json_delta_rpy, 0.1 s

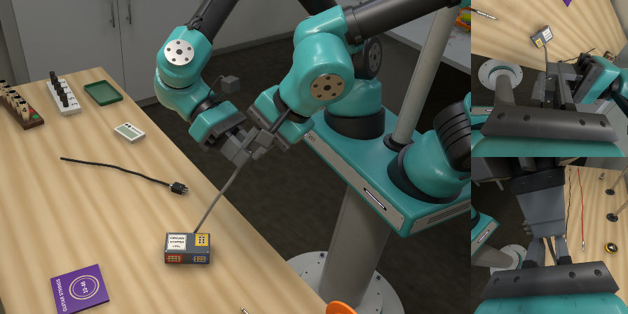R 569 138 318, -38 83 -41, 87 47 14, 20. L 560 156 350, 32 -33 -89, 37 -82 44, 17. Camera 922 701 836, -40 -68 -62, -89 46 7

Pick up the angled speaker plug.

{"right": {"position": {"x": 1.3, "y": -2.7, "z": 1.0}, "grip": 0.53}, "left": {"grip": 0.00}}
